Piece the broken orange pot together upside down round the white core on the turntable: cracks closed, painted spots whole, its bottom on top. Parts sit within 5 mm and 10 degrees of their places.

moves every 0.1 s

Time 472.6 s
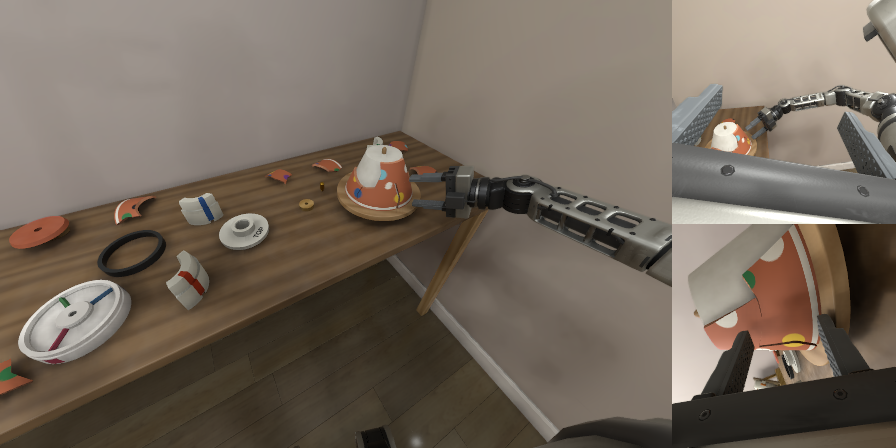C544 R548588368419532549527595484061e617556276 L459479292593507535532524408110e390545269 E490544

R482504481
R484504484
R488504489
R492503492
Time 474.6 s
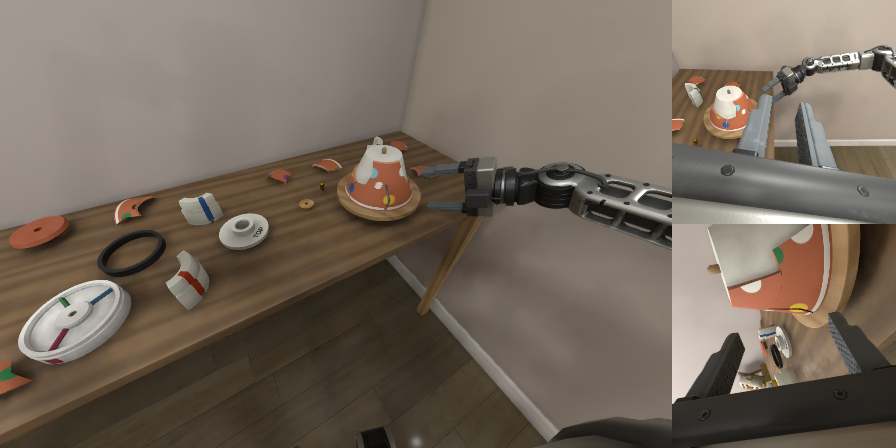C544 R553578358421538548538592489081e624543266 L469498305587529541538515409009e391546269 E490544

R509508507506497497500 L522541529490494510500
R505506504507497496500 L522541528491494509500
R502502502509496495500 L521541528491494509500
R501501501509496495500 L521541528492494509500
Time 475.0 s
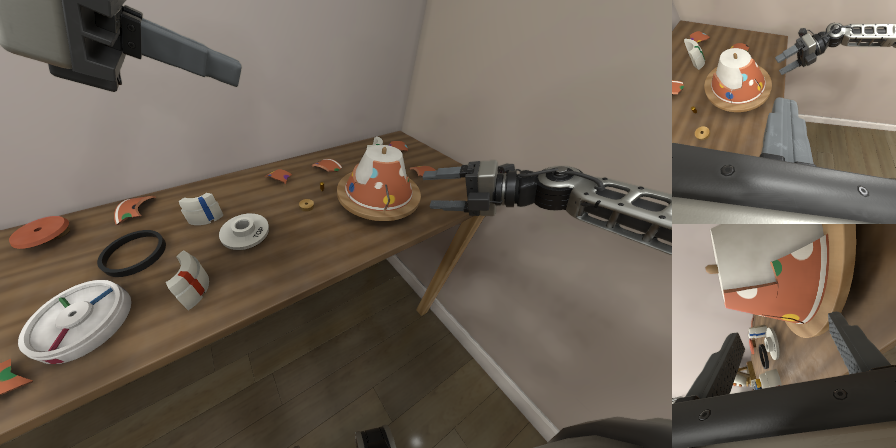C544 R555580360421538548544590502081e624545267 L478516317578546543544507411000e395547273 E490544

R501502501511494493500 L521541528492494509500e517506514
R500501501517492490500 L521540528492494508500
R500500500520491488500 L521540528493494507500
R500500500521490487500 L520540528493495507500
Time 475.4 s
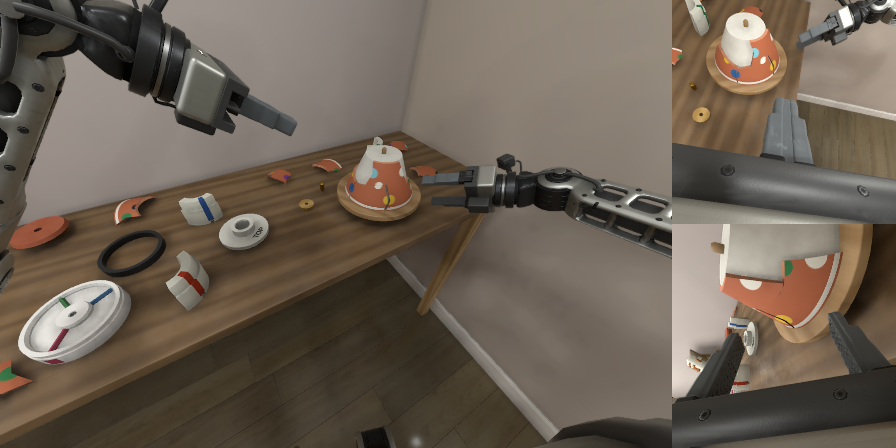C544 R555581360421538548555578529081e623546267 L488534329568560543551503414000e403549279 E490544

R500499500522490487500 L520541528493495507500
R500500500521490487500e500499501 L521541528494494507500
R500500500521490487500 L521540527494494507500
R500500500522490487500 L520540527494494507500
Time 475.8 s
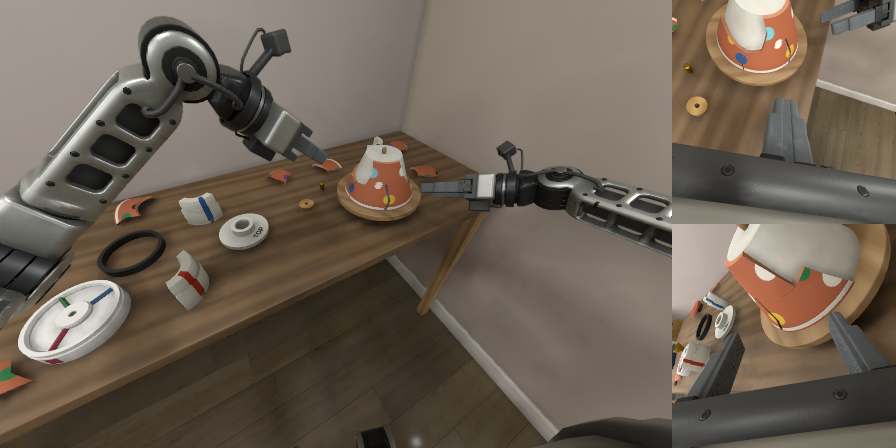C544 R555581360421538548561552560081e623546267 L496551341558571541558501418000e413551285 E490544

R500501500521490487500 L519540528494494507500
R500500500521490487500 L519540528494494507500
R500500500519491489500 L519540527495494506500
R500501501513493492500 L520540527495494506500
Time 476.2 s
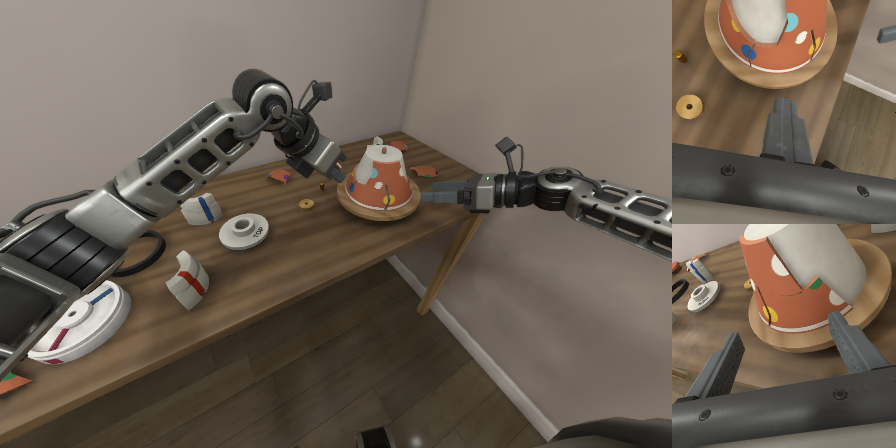C544 R555581360421537548558521579081e623548267 L505569353546580539565500424000e425552289 E490544

R500501502510495494500 L519541526494494506500
R500502502509496495500 L519541526494494506500
R500505505507496496500 L516538523495493506500
R501508511506497498500 L512532517496494505500
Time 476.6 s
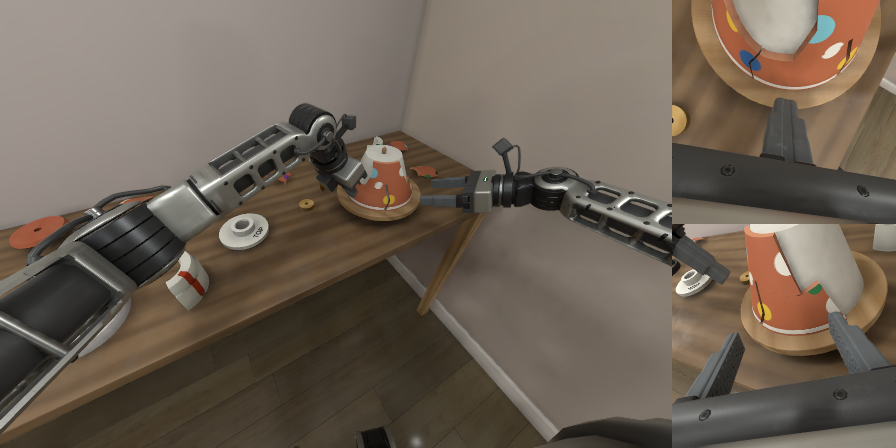C544 R555582362420537548554507584081e622550268 L512586364535587535571500430000e442551293 E490544

R500511515505498499500 L507522510497495503500
R499512515504498499500 L503510504
R498511515503498500500
R498510515503498500500 L500500500500500500500
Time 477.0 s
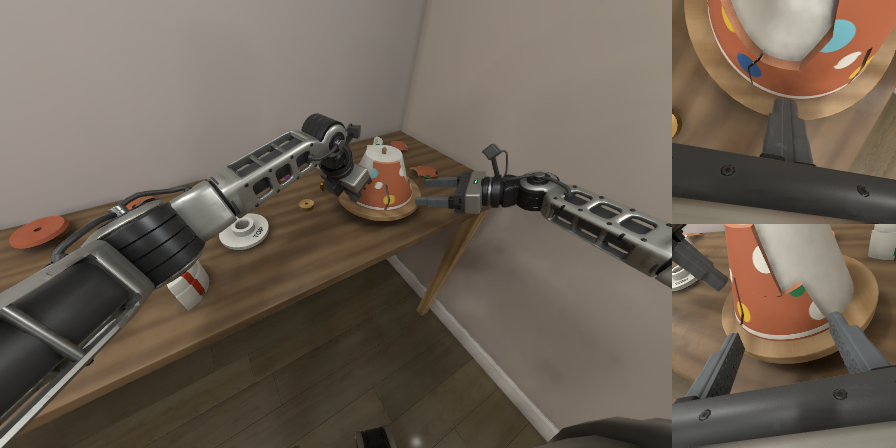C544 R554587368419535547551502586081e617557273 L514590365532588535574500432000e448551293 E490544

R498507511503498500500
R499503505
hold
hold
hold
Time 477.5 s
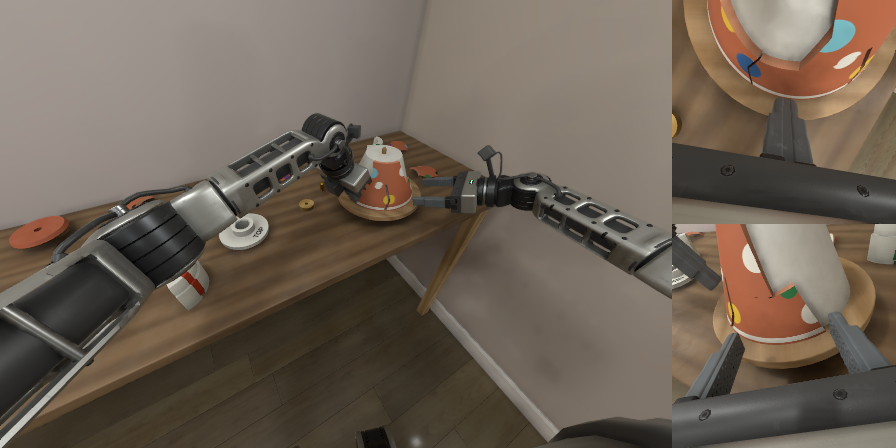C544 R554589370418534547550500587081e615560275 L514591365532588535574500432000e448551293 E490544

R495504503 L499505501
R489507506500501499500 L499511501
R486507507 L499513500
R488505507 L500510500
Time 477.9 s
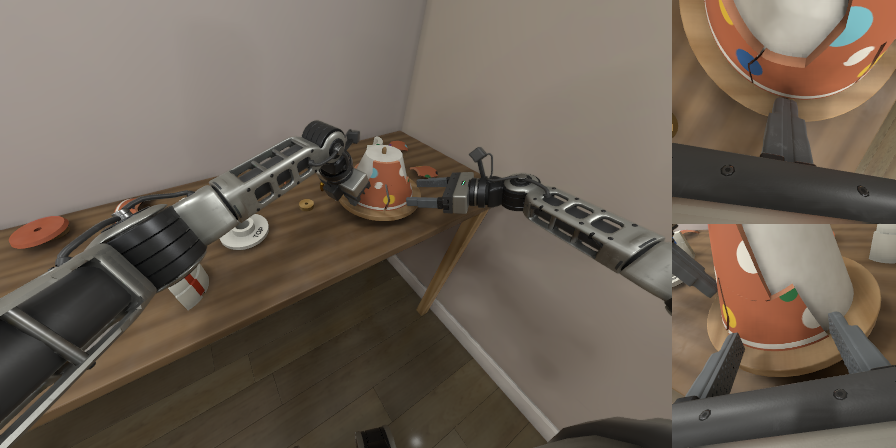C544 R550591372419534547550500586081e613562277 L513594365532588534574500432000e448552292 E490544

R491504505 L500506500
R494502504 L500505500
R497502502 L499504500
R497501500500501500500 L499503500
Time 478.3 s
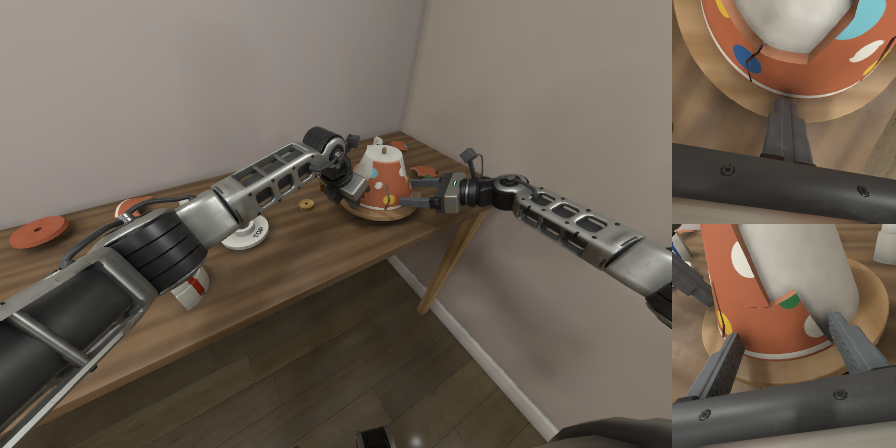C544 R547592374419534548550499586081e611563279 L513596366532588535573500432000e448553292 E490544

R498501499500502500500
R499501499499503500500
R499501499499503500500 L499504500499500501500
R499500499500503500500
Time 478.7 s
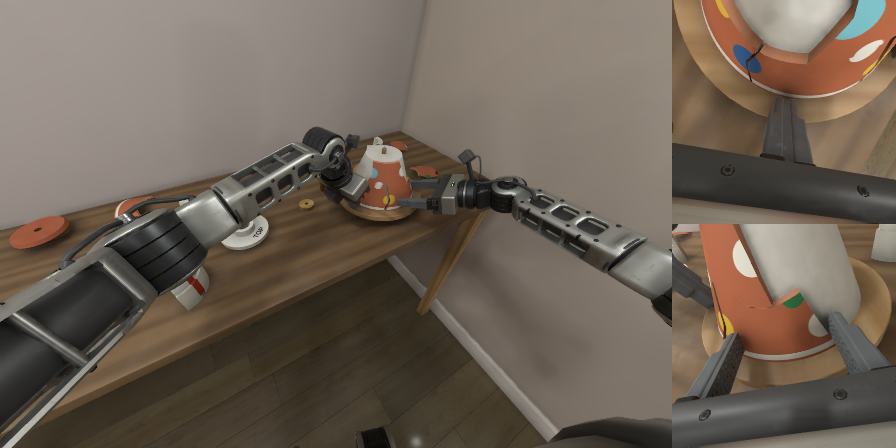C544 R546592374421535550554500584081e612563278 L513596366532588535573500432000e449553292 E490544

R499500498500503500500
R499500499500503500500
R499500499500503500500
R499501499
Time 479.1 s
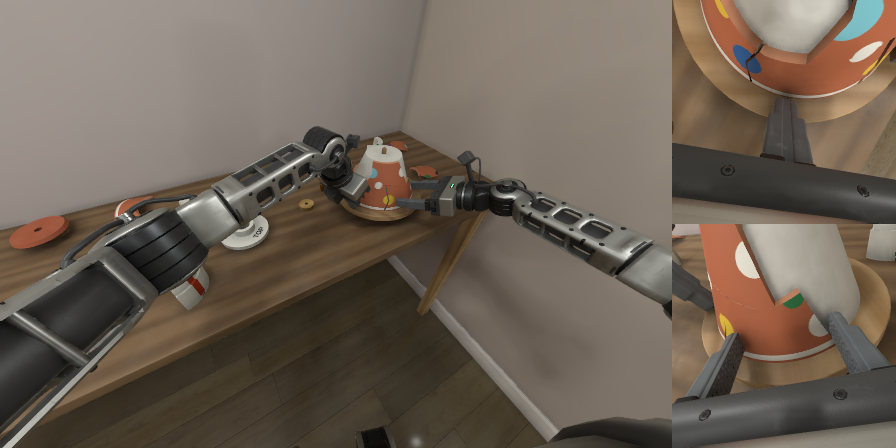C544 R546592373423535554558500582081e613562277 L513596366532588535573500432000e449553292 E490544

R499501499500502500500
hold
hold
hold
R499500501
